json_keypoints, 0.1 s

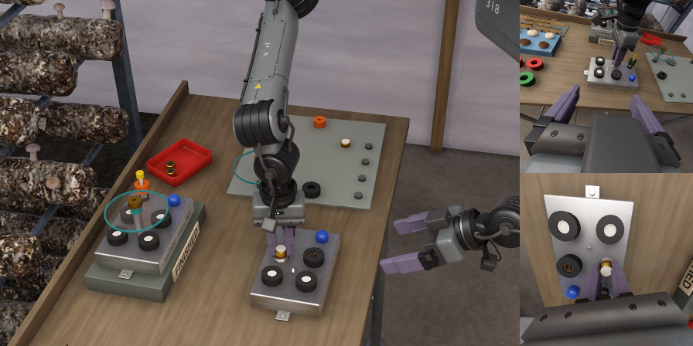R 430 -162 65, 0 0 -100, 94 -35 0, 21. L 277 11 162, 66 -56 -50, -64 -77 0, 94. Base. Camera 798 893 1111, -24 -75 -61, -94 33 -5
{"right": {"points": [430.5, -161.6, 184.9, 410.7, -154.4, 65.0, 449.3, -168.8, 64.8]}, "left": {"points": [197.9, 78.1, 221.8, 240.9, -32.4, 161.8, 314.1, 55.0, 161.7]}, "base": [0.0, 0.0, 0.000]}

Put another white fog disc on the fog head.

{"right": {"points": [430.4, -161.7, 180.9, 420.7, -158.2, 60.9, 439.4, -165.2, 60.9]}, "left": {"points": [197.8, 78.0, 221.8, 240.8, -32.5, 161.9, 314.0, 54.9, 161.7]}, "base": [-0.1, 0.1, 0.000]}
